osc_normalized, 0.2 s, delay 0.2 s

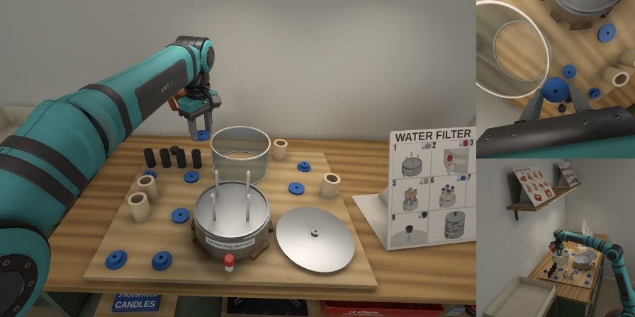R 712 -369 178, 1 0 -100, -62 78 0, 49. Camera 65 -326 573, 77 -19 -61, -23 -97 1

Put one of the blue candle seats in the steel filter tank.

[-0.275, -0.019, 0.072, -0.007, 0.006, -0.020, 0.29]
